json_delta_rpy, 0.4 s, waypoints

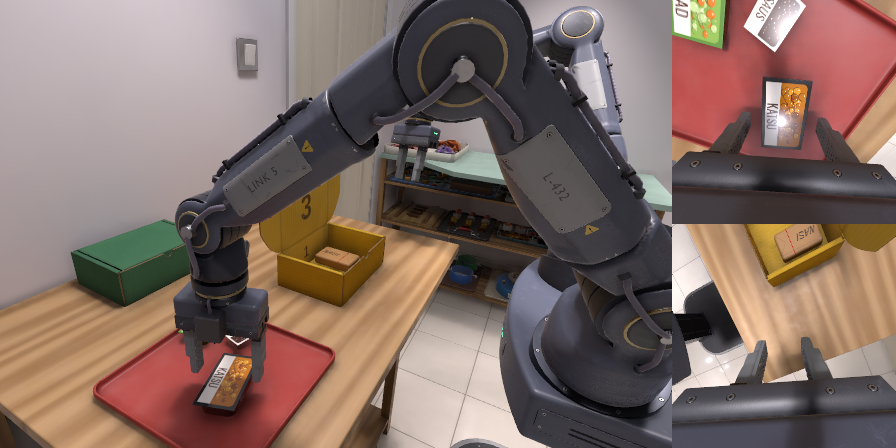R 469 -228 980, 0 27 -96, 94 -34 -9, 41. L 510 378 829, 0 0 -100, -94 -34 0, 79. Base. Camera 190 683 1226, 43 -82 -38, -88 -48 4

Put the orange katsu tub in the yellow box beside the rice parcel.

{"right": {"position": {"x": -0.2, "y": 0.0, "z": 0.1}}, "left": {"position": {"x": -0.6, "y": -0.4, "z": -28.8}, "rotation": {"roll": -0.1, "pitch": 0.0, "yaw": 0.3}, "grip": 0.67}, "base": {"forward": 0.2, "left": 0.0, "turn_left": 0.0}}
